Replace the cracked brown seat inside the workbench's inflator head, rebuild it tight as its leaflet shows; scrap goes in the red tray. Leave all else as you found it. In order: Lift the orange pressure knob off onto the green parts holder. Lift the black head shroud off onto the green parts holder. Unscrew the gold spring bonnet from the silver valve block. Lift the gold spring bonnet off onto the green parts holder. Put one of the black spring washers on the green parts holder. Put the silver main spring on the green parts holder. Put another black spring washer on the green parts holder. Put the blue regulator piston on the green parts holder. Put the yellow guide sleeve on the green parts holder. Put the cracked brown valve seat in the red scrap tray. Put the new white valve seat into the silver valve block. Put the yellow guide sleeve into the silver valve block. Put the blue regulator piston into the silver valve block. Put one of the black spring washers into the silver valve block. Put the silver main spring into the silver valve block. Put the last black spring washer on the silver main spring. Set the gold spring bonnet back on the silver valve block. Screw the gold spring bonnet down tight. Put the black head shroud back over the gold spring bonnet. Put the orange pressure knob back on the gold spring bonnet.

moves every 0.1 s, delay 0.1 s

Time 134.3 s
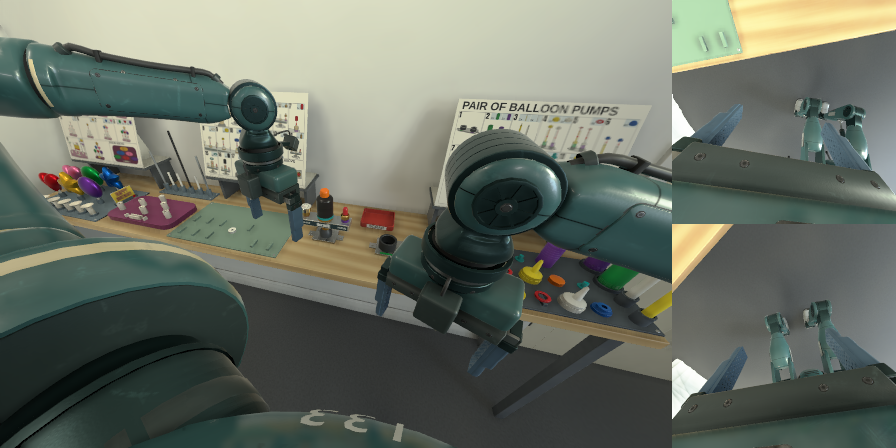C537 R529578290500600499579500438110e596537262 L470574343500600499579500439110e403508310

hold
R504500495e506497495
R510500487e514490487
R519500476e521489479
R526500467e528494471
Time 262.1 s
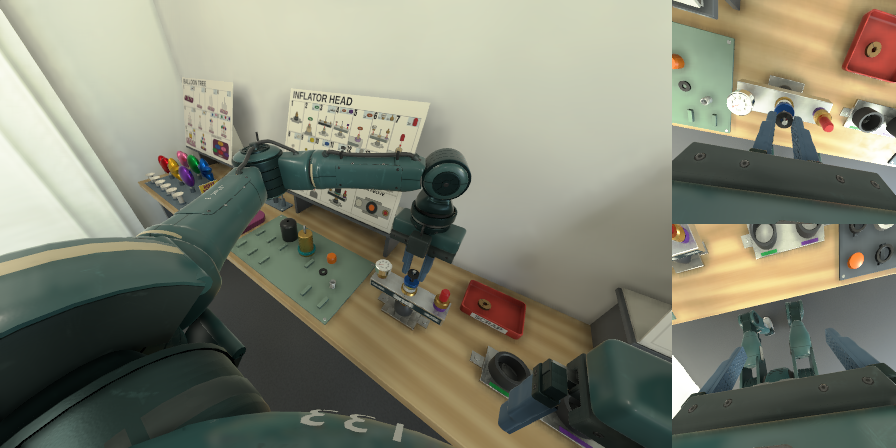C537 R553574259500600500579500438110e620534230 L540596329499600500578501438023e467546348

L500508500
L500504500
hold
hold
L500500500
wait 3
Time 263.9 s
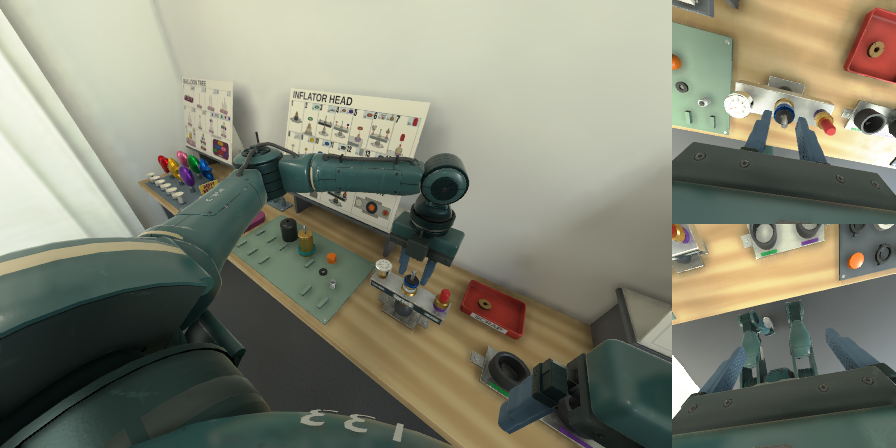C537 R553574259500600499579500438110e620534230 L540595329500600500578501438035e467547348

L490482504
L479490508500500500493
L467498513
L458502516
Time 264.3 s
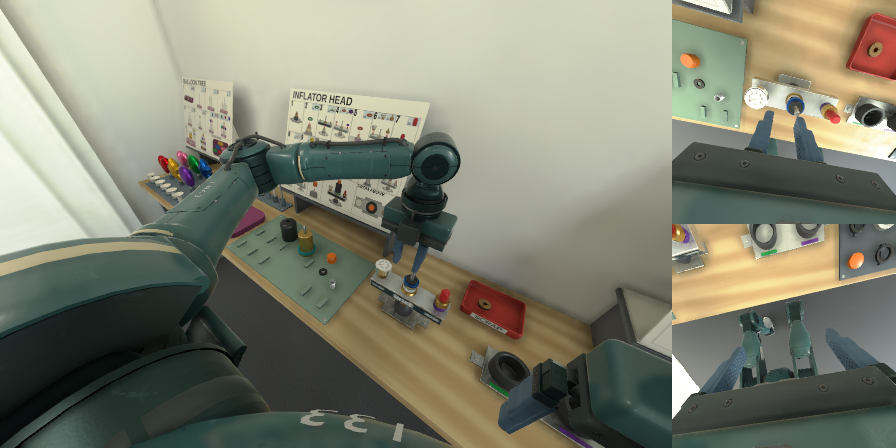C537 R553574259500600500579500438110e620534230 L534589331500600500578500438028e462544348

L454508517
L455514517
L457520516e453505490
L460525515e458504488
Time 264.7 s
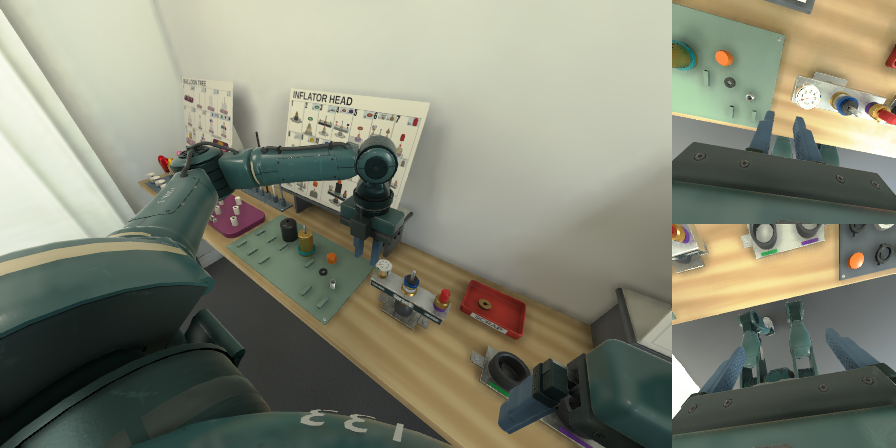C537 R553574259500600500579500438110e620534230 L514593339500600500578500438028e442547347

L465531513
L472535511
L480536507
L488533504
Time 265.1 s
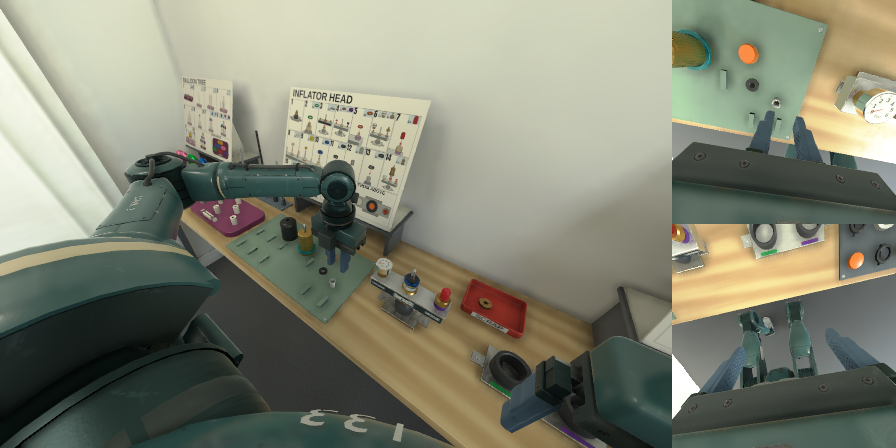C537 R553573259500600499579500438110e620534230 L500606344500600500578500438028e426549341

L495526502
L498518501
L499509500
L500503501
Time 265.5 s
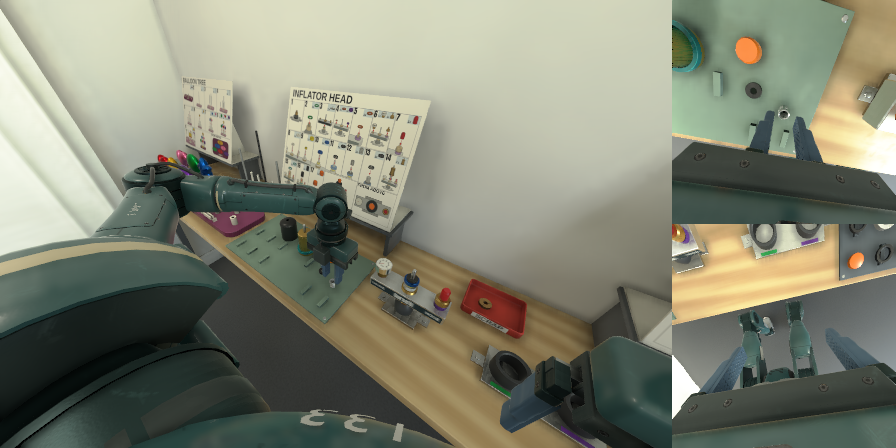C537 R553573259500600500579500438110e620534230 L498617345500600500578500437028e423552340

hold
L500500500
L500501500
L500509500
L500516500
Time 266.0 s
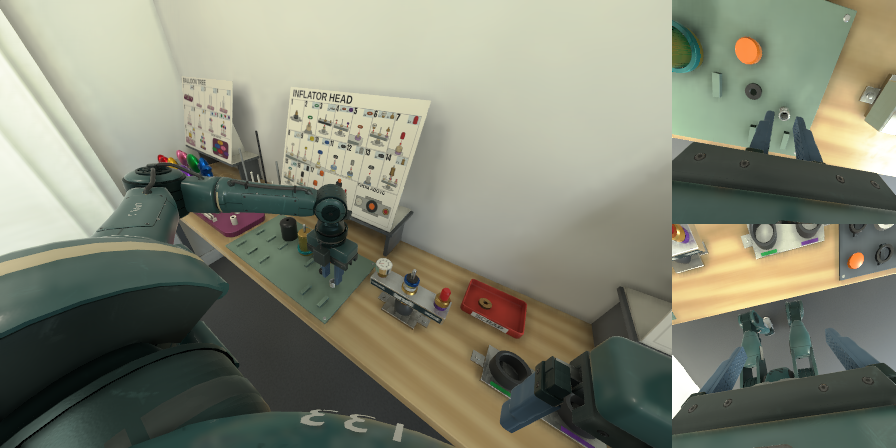C537 R553573259500600499579500438110e620534230 L498617345500600500578500437028e423553340

L500514500
L500508501
hold
hold
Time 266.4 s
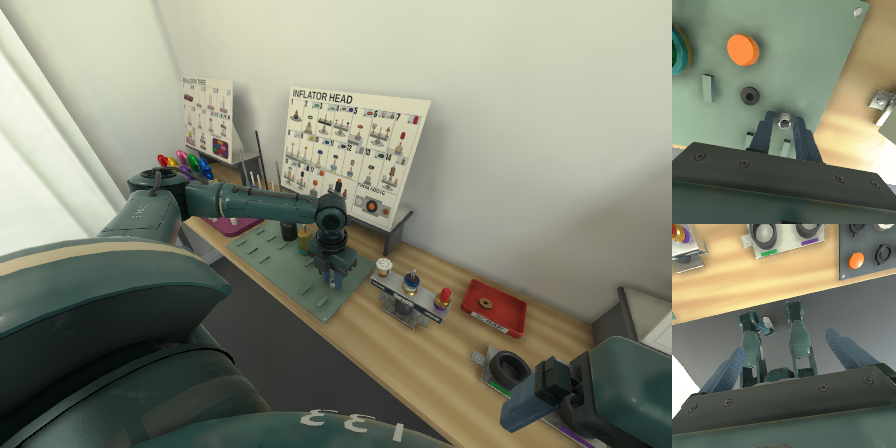C537 R553573259500600499579500438110e620534230 L498622345500600500578500438028e424554340

L501500499500500500472
hold
L500500500
hold
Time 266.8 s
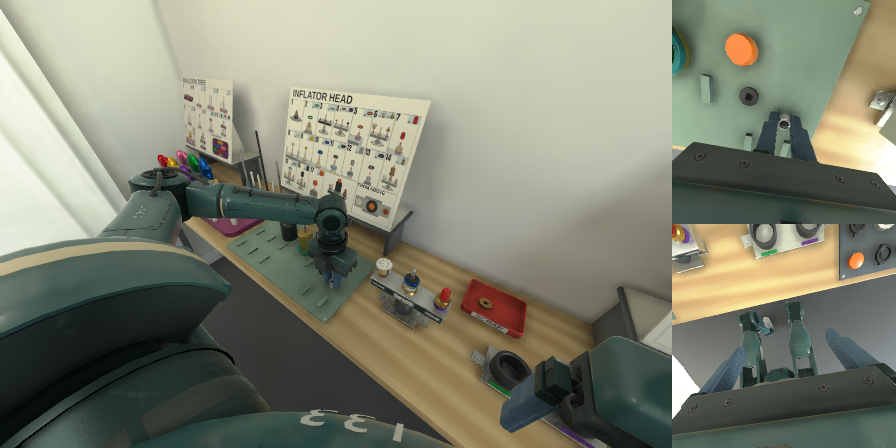C537 R553573259500600499579500438110e620534230 L498622345500600500578500438017e424555340

hold
hold
L500495500
L500489500
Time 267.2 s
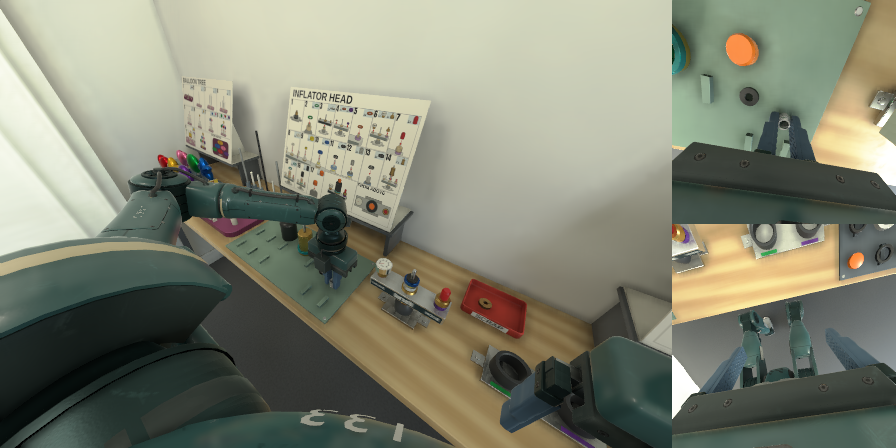C537 R553573259500600499579500438110e620534230 L498622345500600500578500438016e424555340

L501480499
L503471499
L508462497e507486504
L515457494
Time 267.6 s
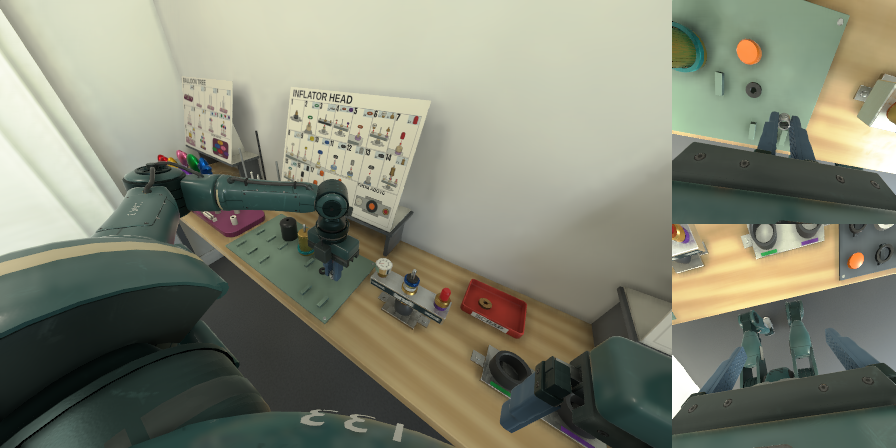C537 R553573259500600499579500438110e620534230 L499612345500600500578500438016e423552340

L522459491
L527463489
L534468488
L538474486
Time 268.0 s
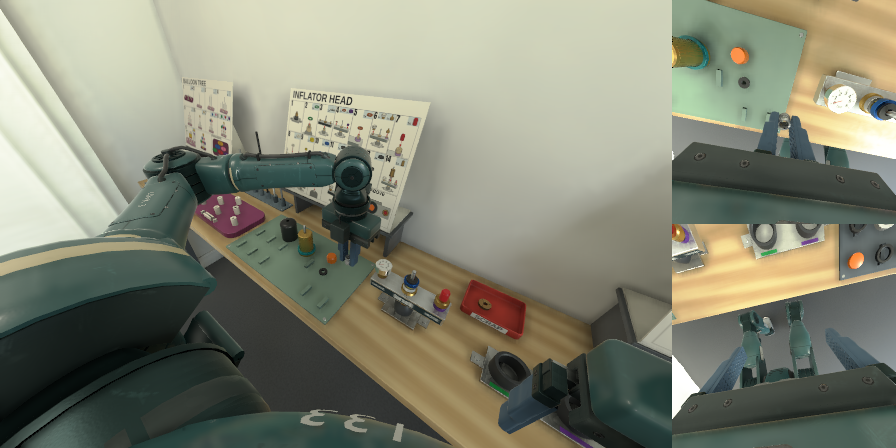C537 R553574259500600499579500438110e620534230 L509595341500600500578500438016e432548344

L541480484
L543485484
L542491484e545491503
L539496485
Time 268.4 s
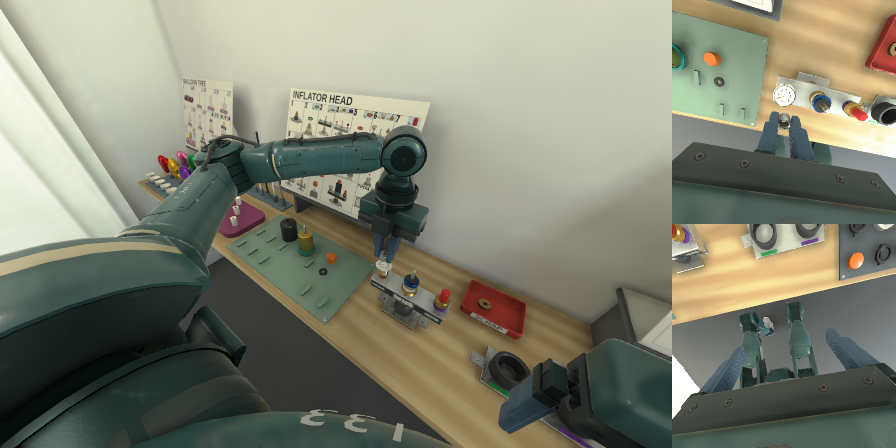C537 R553574259500600499579500438110e620534230 L527587334499600500578501438016e452544348

L532501488
L524505492
L512510496
L503512499
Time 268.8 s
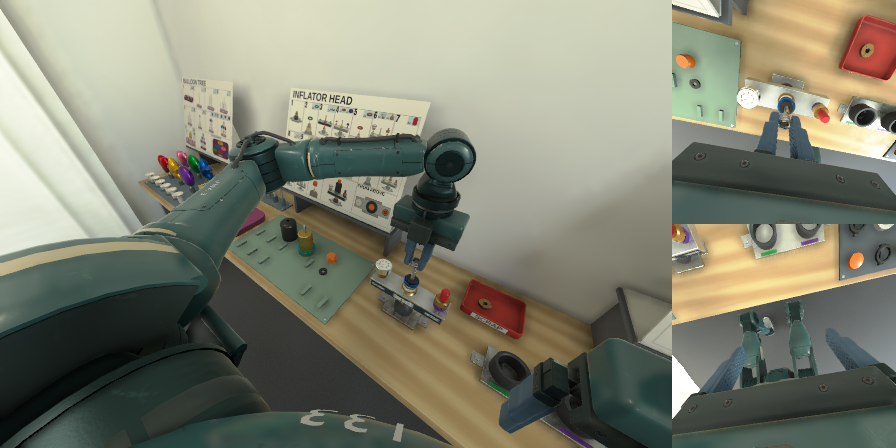C537 R553573259500600499579500438110e620534230 L540588329499600500578501438016e467543348

L500510500
L500505500
L500502500
hold
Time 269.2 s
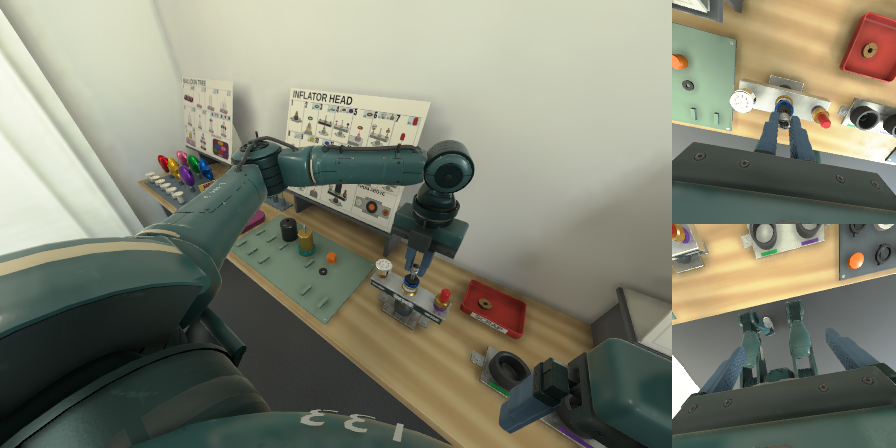C537 R553573259500600500579500438110e620534230 L540592329500600500578501438016e467545348

hold
hold
L500507500
L500513500
L500512500
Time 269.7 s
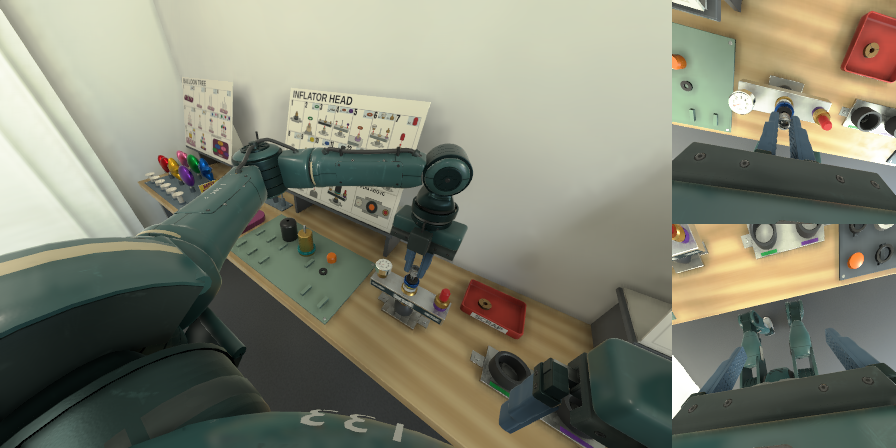C537 R553573259500600500579500438110e620534230 L540594329499600500578501438016e467545348

L500506500
L500503500
hold
hold
L500500500
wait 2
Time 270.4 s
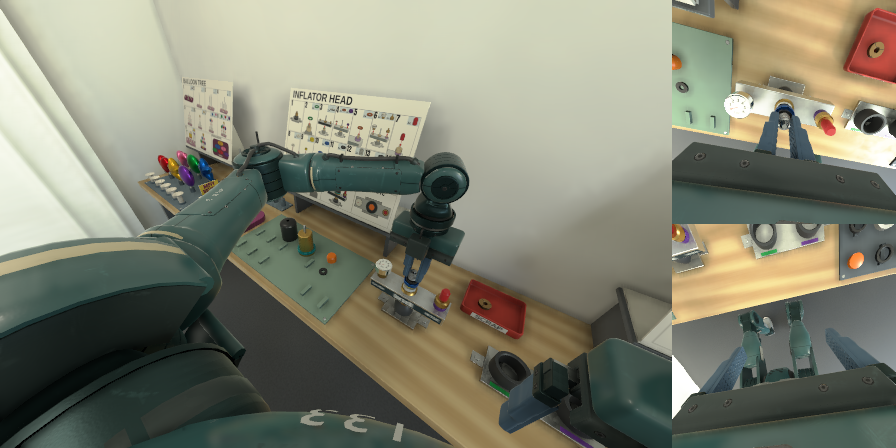C537 R553574259500600499579500438110e620534230 L540596329500600500578501438016e467547348

hold
L500500500500500500512
hold
hold
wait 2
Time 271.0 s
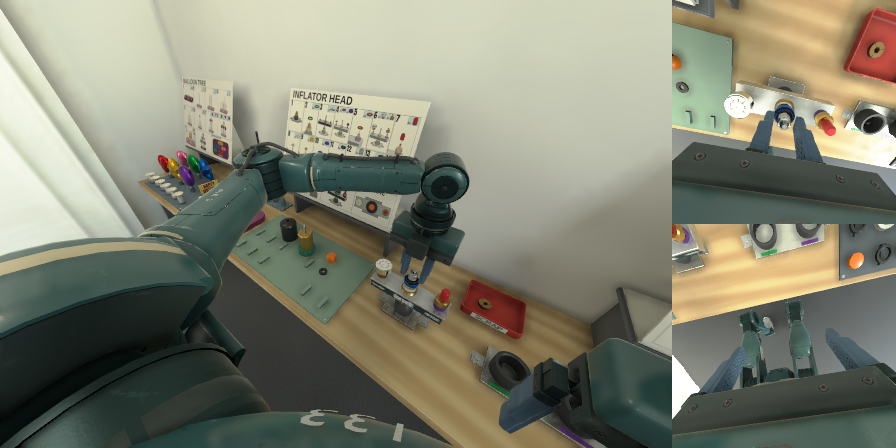C537 R553573259500600499579500438110e620534230 L540596329500600500578501438028e467547348

hold
L500491500
L498482501
L488477506
L475478514500500500507
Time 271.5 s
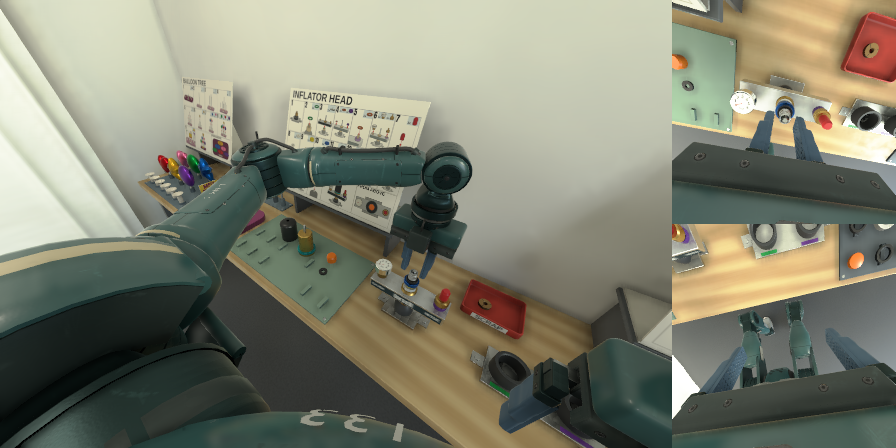C537 R553574259500600500579500438110e620534230 L539591330500600500578501438028e467545348

L464486520
L459494523
L457502524
L457507524
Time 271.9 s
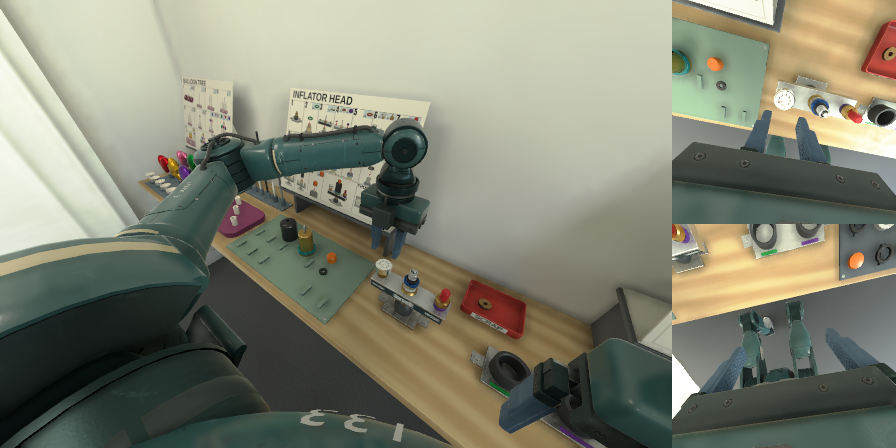C537 R553573259500600500579500438110e620534230 L524586339500600500578500438035e452544348

L457512524e455502490
L459517523
L462523522
L465529520
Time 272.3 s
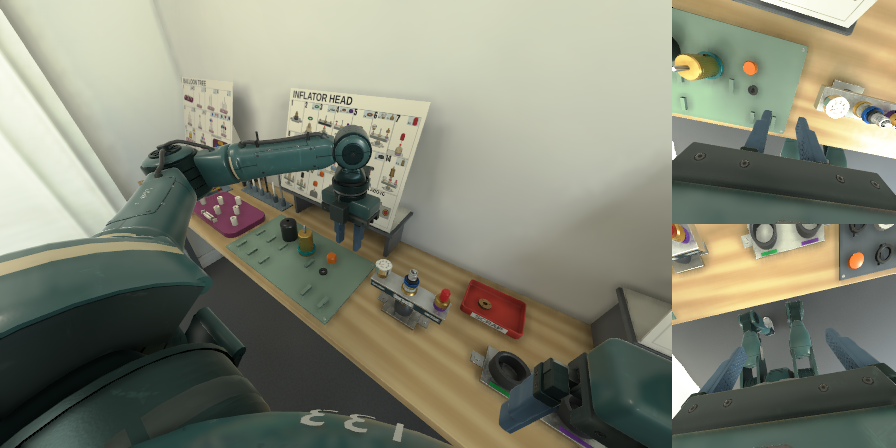C537 R553574259500600500579500438110e620534230 L505592349500600500578500438035e432545344

L469535517
L475538514
L484537510
L491534506
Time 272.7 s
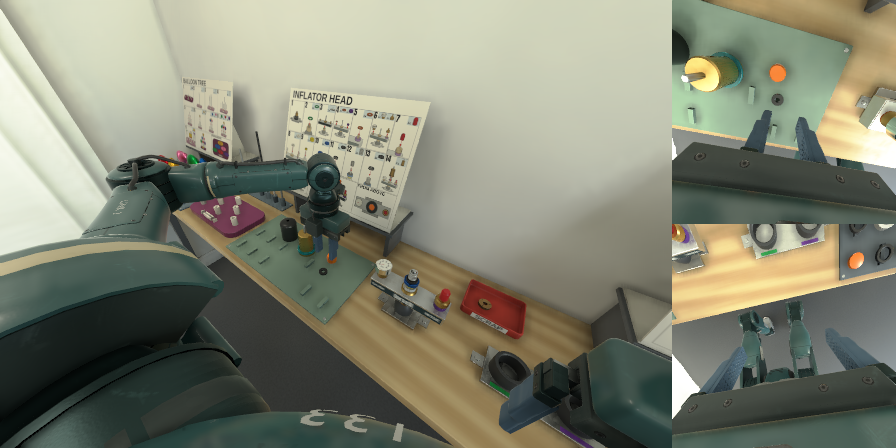C537 R553574259500600500579500438110e620534230 L493607356500600500578500438035e420550339

L496526503
L498518501
L499509500
L500503500
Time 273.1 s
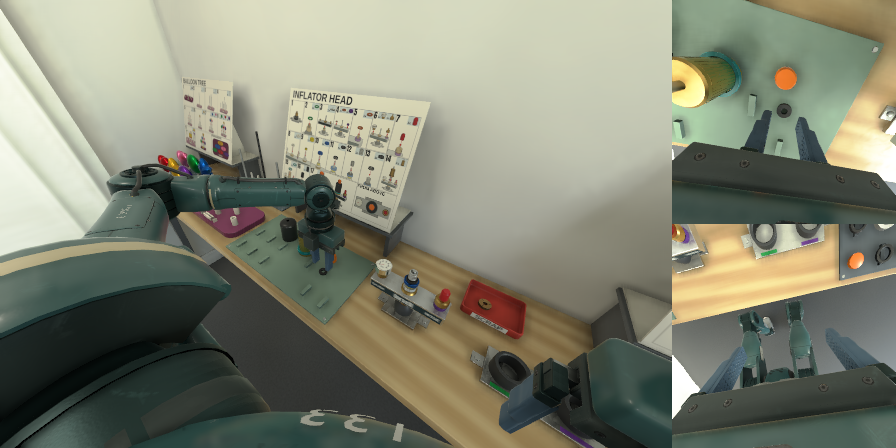C537 R553574259500600499579500438110e620534230 L492618357500600500578500438035e419553338

hold
hold
L500510500
L500518500
L500516501
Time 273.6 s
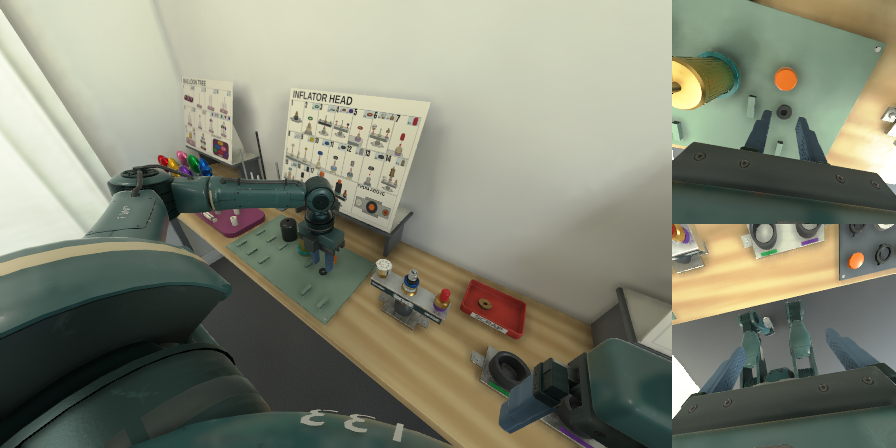C537 R553574259500600500579500438110e620534230 L492619357500600500578500438035e419553338

L501509500
hold
L500501500
L500500501500500500465
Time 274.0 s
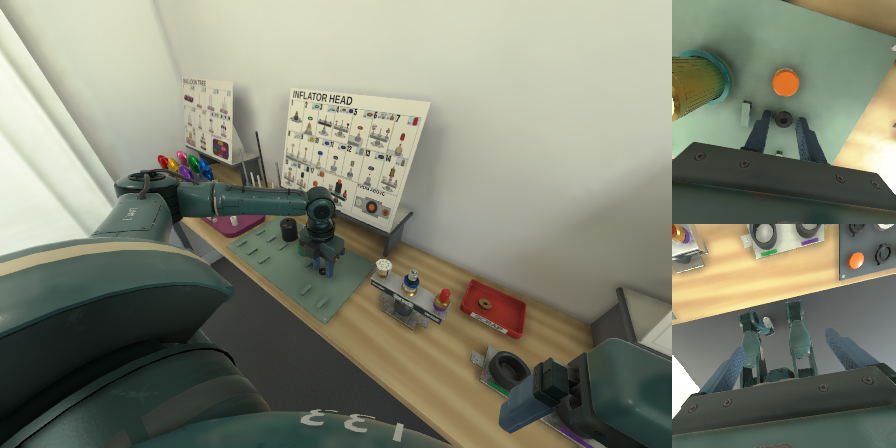C537 R553574259500600500579500438110e620534230 L492624357500600500578500438035e420555338

hold
L500500500
hold
hold
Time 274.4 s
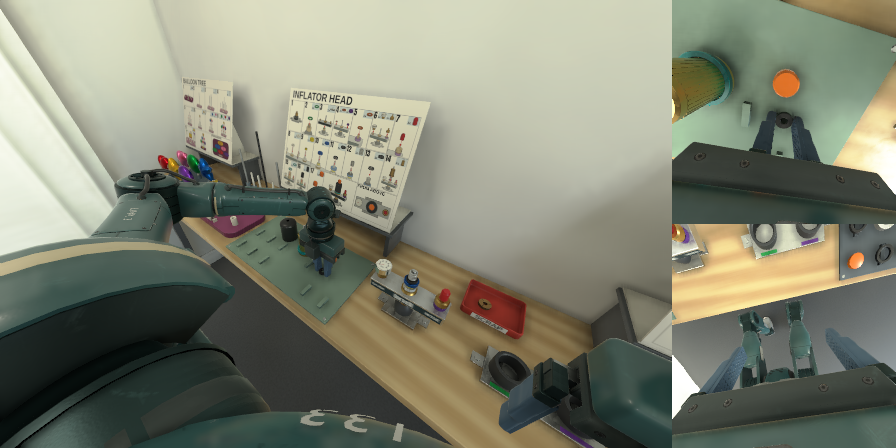C537 R553574259500600499579500438110e620534230 L492624357500600500578500438023e420555338

hold
L500495500
L500489500
L501479499
L504471497
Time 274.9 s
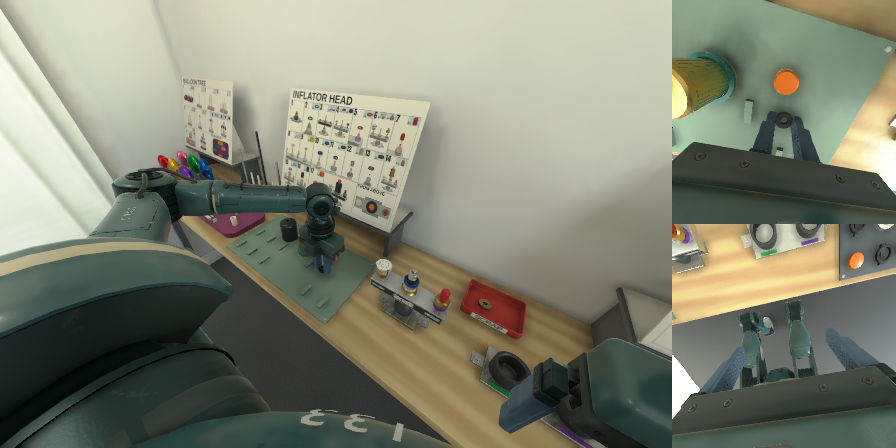C537 R553574259500600499579500438110e620534230 L492621357500600500578500438023e419554338

L509464494e505488504
L515460491
L522460488
L527465484
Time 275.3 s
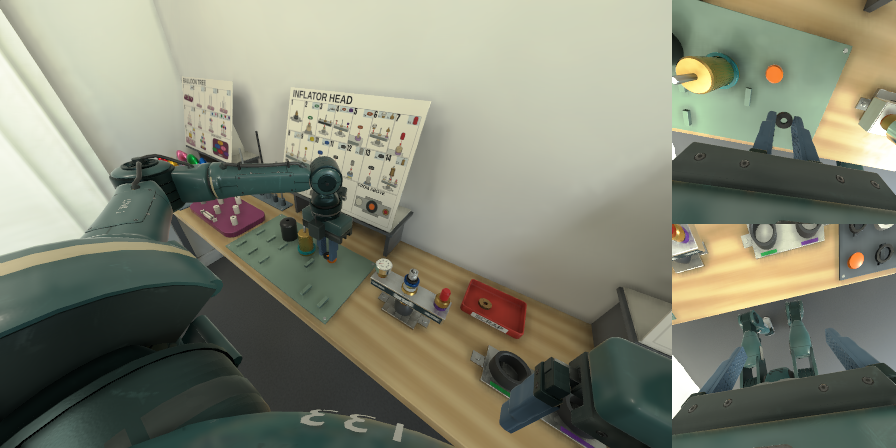C537 R553573259500600499579500438110e620534230 L497604354500600500578500438023e421549339

L532471481
L536475480
L538480479
L539484478
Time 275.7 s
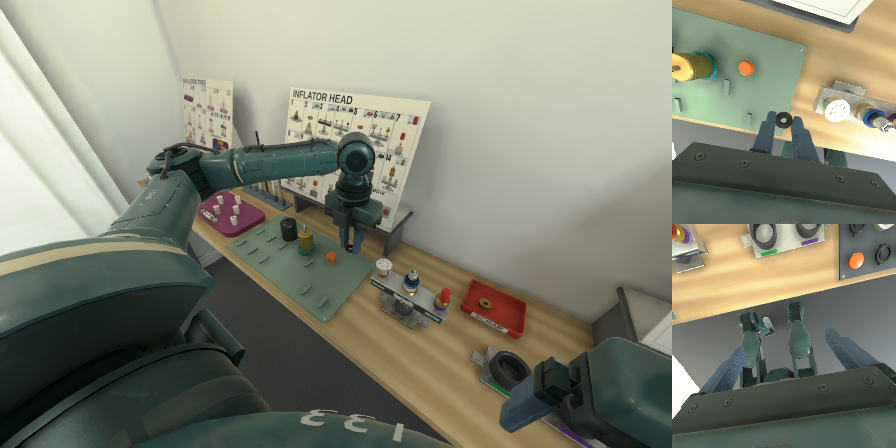C537 R553573259500600499579500438110e620534230 L511592346499600500578501438023e434547345

L540489477
L541492477e544492505
L540495478
L536498479
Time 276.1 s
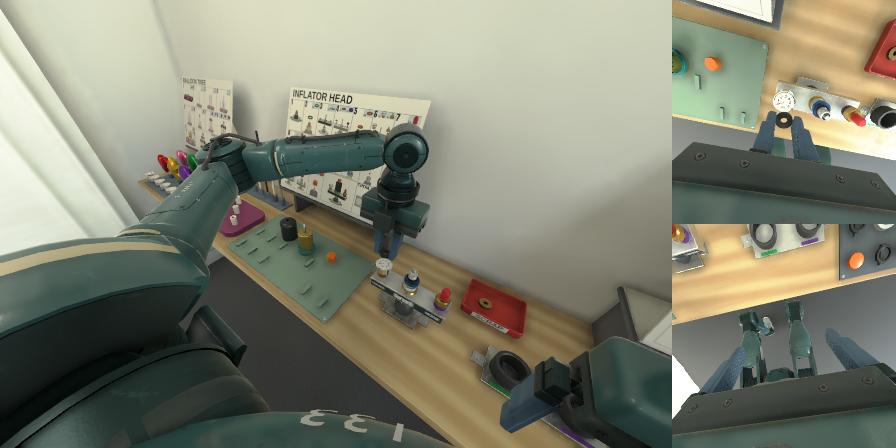C537 R553573259500600499579500438110e620534230 L528587336499600500578501438023e452544348

L529502483
L522506488
L512510494
L503512498
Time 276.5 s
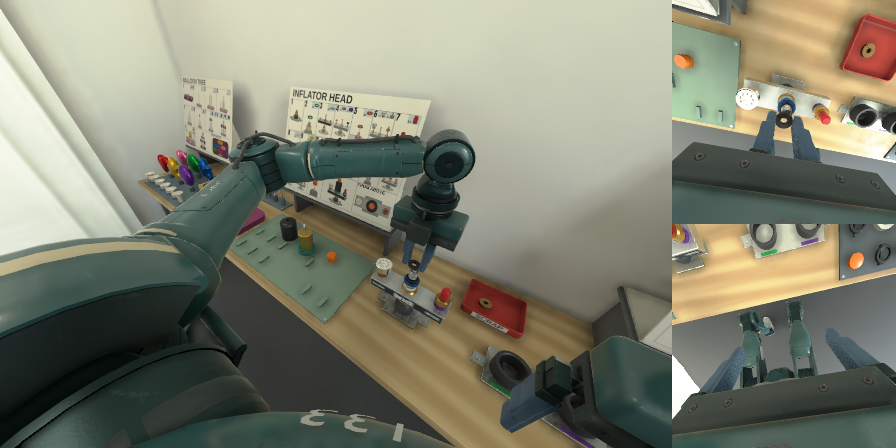C537 R553573259500600499579500438110e619534230 L540589329499600500578501438023e467543348

L500509500
L500505501
L500502500
hold
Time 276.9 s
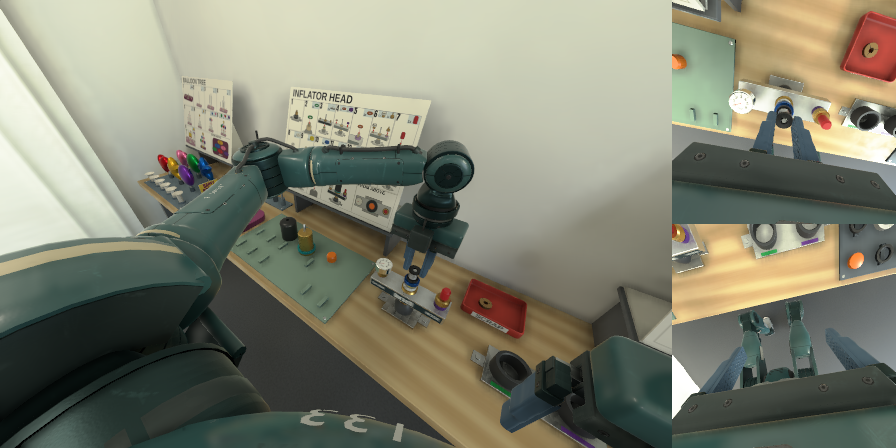C537 R553573259500600500579500438110e620534230 L540592329500600500578500438023e467545348

hold
L499501500499500500512
hold
L500501500500500500500
hold
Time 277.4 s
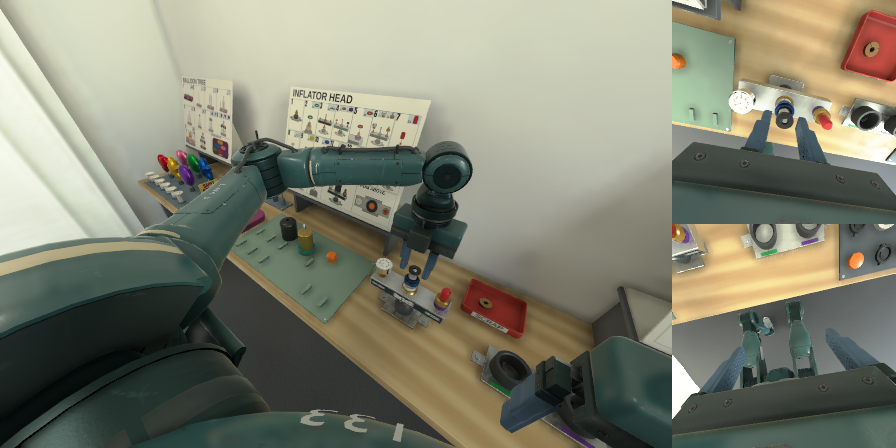C537 R553573259500600499579500438110e620534230 L540592329500600500578500438035e467545348

hold
hold
L500493500
L499488501
L491489508
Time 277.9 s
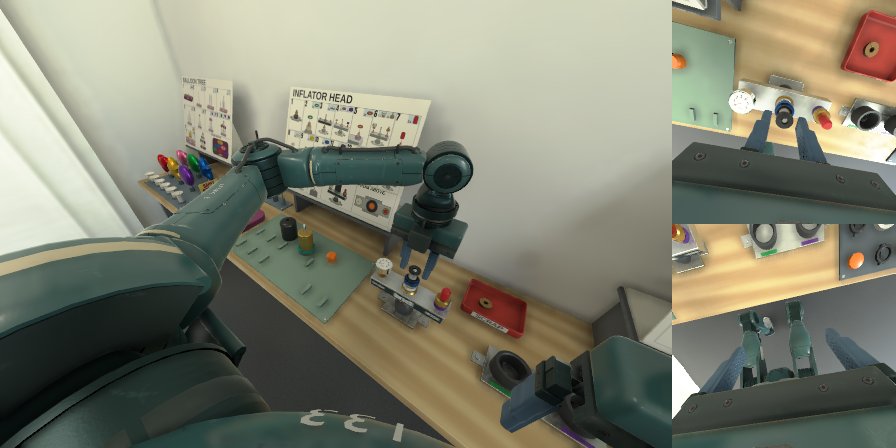C537 R553573259500600499579500438110e620534230 L540591329500600500578500438035e467545348

L480492516500500500520
L468494525
L460497531e455498500
L457499534e452499497
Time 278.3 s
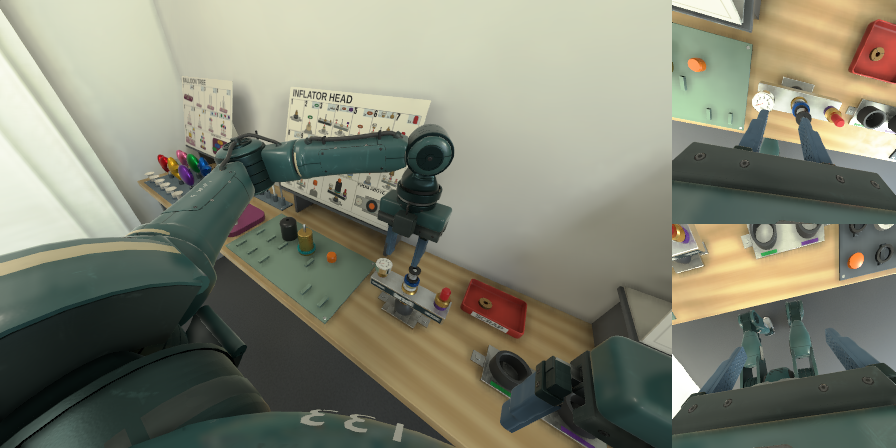C537 R553573259500600500579500438110e619534230 L532587336500600500578500438048e458544348

L456500534e455501494
L456502534e458502491
L457502535e462501490
L457502534e463501488
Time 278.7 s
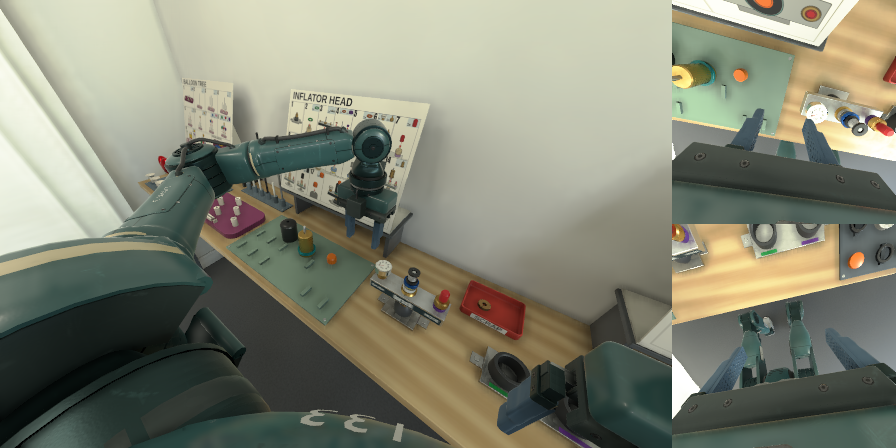C537 R553574259500600500579500438110e620534230 L513588351500600500578500438055e438545346

L457503534
L457506534501500500500
L458508533
L462509530
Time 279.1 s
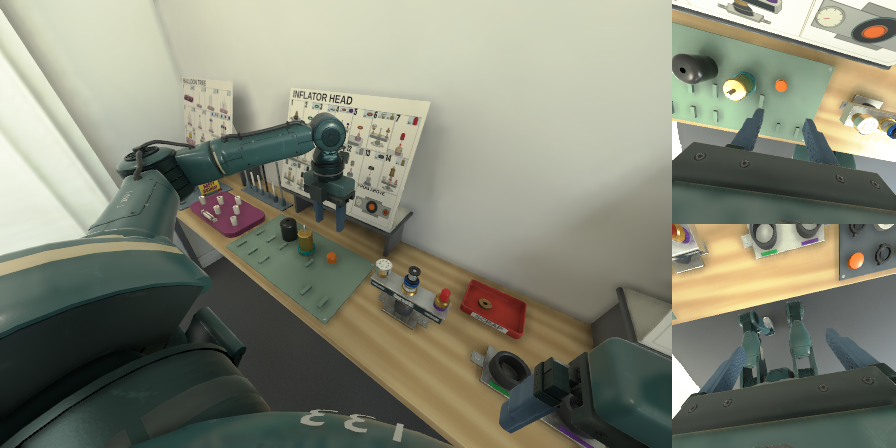C537 R553573259500600500579500438110e620534230 L494589366500600500578500437055e424545341

L467511526
L476514520
L485515513
L493511506
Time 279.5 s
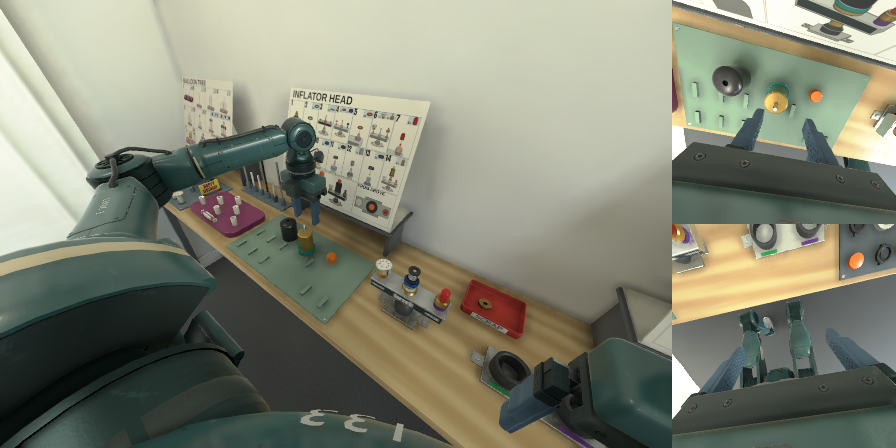C537 R553573259500600500579500438110e620534230 L480594377500600500578500437055e417547337

L498506501
L500503500
hold
hold
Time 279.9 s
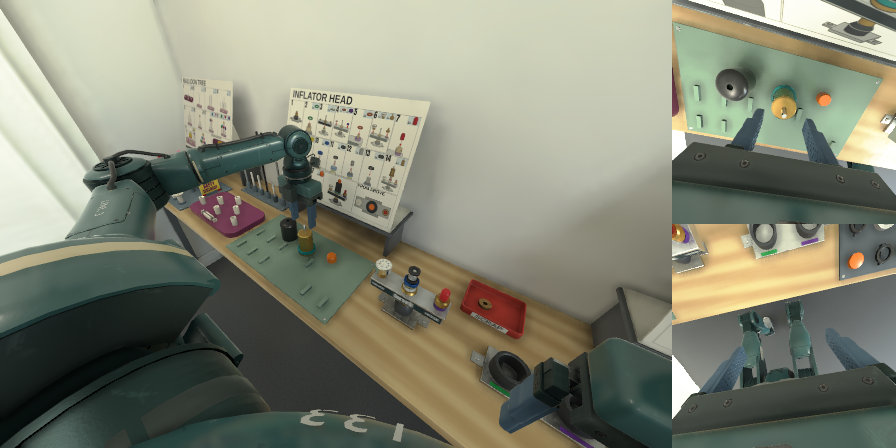C537 R553573259500600500579500438110e620534230 L478598379500600500578500437055e416548336

hold
L500507500
L500516500
L500524500
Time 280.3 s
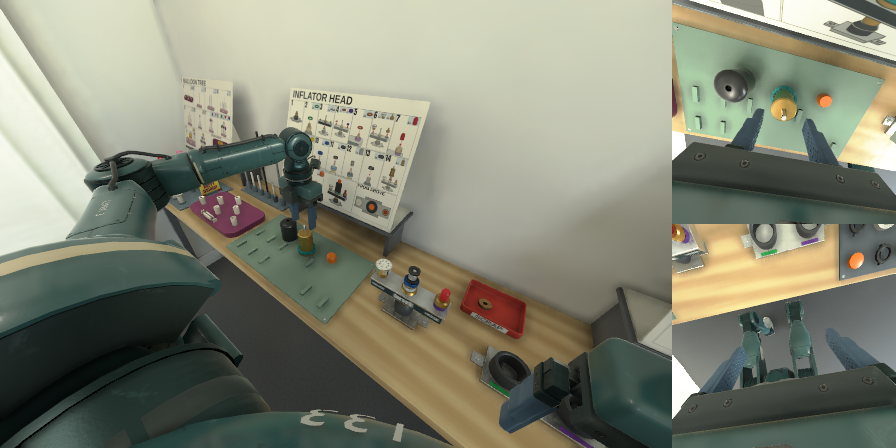C537 R553573259500600500579500438110e620534230 L479600379500600500578500437055e416548336

L500527500
L500524500
L500518500
L500512500
